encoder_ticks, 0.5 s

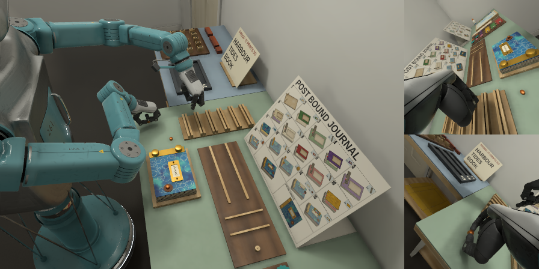R joints 70 -5 -92 95 23 -92 88, 414 127 11, 0 0 -100, 98 18 0, 1, tips 18 34 106, 18 58 107, 7 43 66. L joints 81 29 -70 84 80 -63 -13, 580 72 114, 0 0 -100, -47 88 0, 0, tips 21 -44 80, 18 -48 125, 6 -44 75. Torso joints 257. Base. Camera 425 -648 781, 17 65 -74, 97 -25 1
2840,1991,999,3131,2311,997,3049,1,18,34,106,18,58,107,7,43,66,2968,2383,1257,3001,2959,1336,1900,0,21,-44,80,18,-48,125,6,-44,75,257,0,0,2048

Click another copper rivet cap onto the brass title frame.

2997,2094,1057,3309,2480,922,3070,0,18,37,105,19,55,107,7,44,64,2968,2381,1257,2999,2959,1336,1899,0,21,-44,80,18,-48,125,6,-44,75,258,0,0,2048
